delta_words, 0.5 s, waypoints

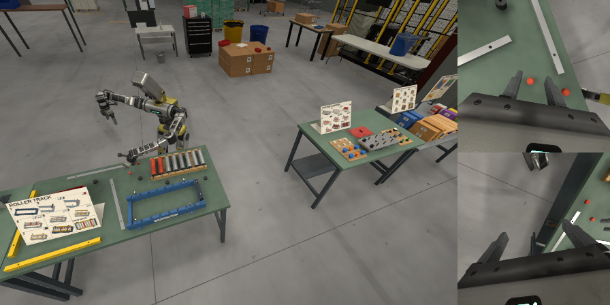R -968 998 1343, 1 100 0, 82 0 -57, 110. L -796 1217 1023, -57 82 9, 17 0 99, 46. Base. Camera 1314, 2 71 71, 100 -3 0

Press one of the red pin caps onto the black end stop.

L right 1 down 15 near 1 tipaway 0 B500500500
